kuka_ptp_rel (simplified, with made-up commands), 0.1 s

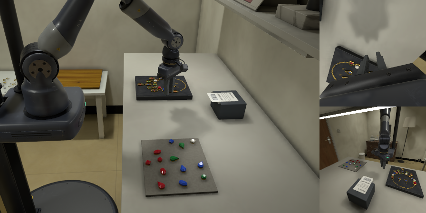R joints -15 45 84 1 50 59, 522 130 900, 0 1 -100, -70 -71 -1, 23. Torso joints 526. Base. Camera 335 -870 1428, 13 85 -51, 99 -12 4

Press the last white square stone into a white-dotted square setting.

PTP_REL {A1 3.03, A2 0.06, A3 -0.04, A4 -0.13, A5 -0.01, A6 -3.45}
